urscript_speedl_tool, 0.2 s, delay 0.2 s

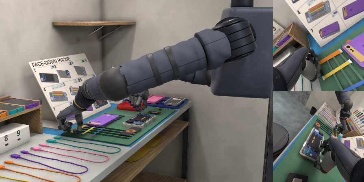R 22 406 1521, -2 100 -2, -47 -3 -88, 7, tips 17 31 106, 18 63 108, 6 44 74, -10 41 66, -22 39 59. L -246 435 1293, -1 100 7, 91 4 -42, 4, tips 18 -33 106, 18 -60 108, 6 -43 74, -10 -40 66, -21 -39 59. Base. Camera 1291, 0 20 98, 100 0 0

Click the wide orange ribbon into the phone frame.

speedl(in_tool([0.000, 0.000, 0.000, 0.00, 0.00, 0.00]), a=5) # right
rq_move(234) # right
set_thumb([0.000, 0.000, 0.000]) # right
set_index([0.000, 0.000, 0.000]) # right
set_middle([0.000, 0.000, 0.000]) # right
set_ring([0.000, 0.000, 0.000]) # right
set_little([0.000, 0.000, 0.000]) # right
speedl(in_tool([0.000, 0.000, 0.000, 0.00, 0.00, 0.00]), a=5) # left
rq_move(253) # left
set_thumb([0.000, -0.005, -0.007]) # left
set_index([0.001, 0.005, -0.006]) # left
set_middle([0.000, 0.001, -0.015]) # left
set_ring([0.000, 0.000, -0.015]) # left
set_little([0.002, 0.000, -0.017]) # left
set_base([0.000, 0.000, 0.00])
